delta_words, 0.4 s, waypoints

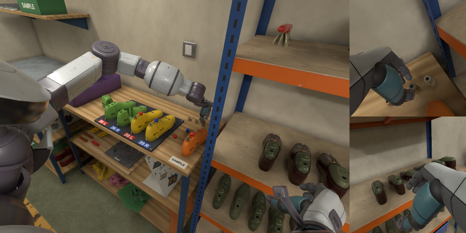R 325 432 273, 2 72 70, 97 -19 17, 80, tips 21 8 153, 30 108 155, 6 108 154. L 197 609 878, 2 100 4, -49 4 -87, 24, tips 21 -36 153, 30 -81 154, 6 -80 155. Base. Camera 1514, 2 57 82, 100 -4 0

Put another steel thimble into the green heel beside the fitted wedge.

R open 1t500500500i500500500m500500500 L down 16 tipaway 0 close 1t500500500i500502500m500501501 B500500500
